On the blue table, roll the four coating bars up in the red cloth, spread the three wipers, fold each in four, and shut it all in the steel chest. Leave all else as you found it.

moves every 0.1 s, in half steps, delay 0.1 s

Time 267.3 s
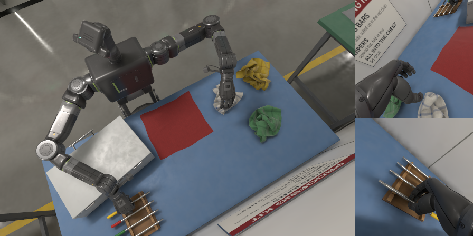C567 R425785248500600500551499414008t515533625i521555626m504556625r487554622l473553609e344721305 L548746377500600500495500600060t515491624i521416626m504415625r488415622l473417611e538715476

Rt500511497i500497498m500496499
Rt501516495i499493496m500494498r500498499
Rt502519494i499491496m500494498r501496498
Rt502517494
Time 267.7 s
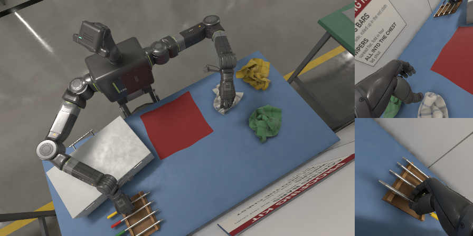C567 R425785248500600500551500414004t515536624i521555625m504555625r487554622l472551609e344721305 L548746377500600500495500600060t515491624i521416626m504415625r488415622l473417611e538715476

R497500500r501497499
Rm501493497
hold
hold
R497490500
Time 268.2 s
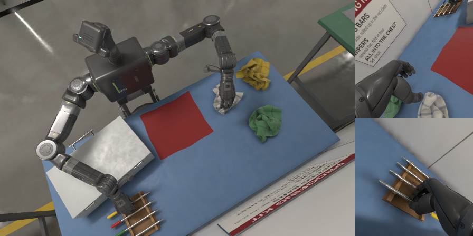C567 R425785248500600500551500414004t515536624i521555625m504555626r488554622l472551609e343721305 L548746377500600499495500600060t515491624i521416626m504415625r488415622l473417611e538715476

R497478500
R497470500
R499468502
R499468502i500494498m500496499l500501500e501482498
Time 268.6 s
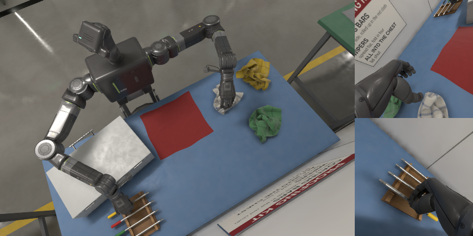C567 R425781248500600500551500414000t515543622i520552624m504550624r488551621l472551609e343720305 L548746377500600500495500600060t515491624i521416626m504415625r488415622l473417611e538715476

R500472500i500494498m500499500l500502500
R498482499t500495502i500501501m500501501r499500501
Rt499498503i500498501m500500501
Ri500497501
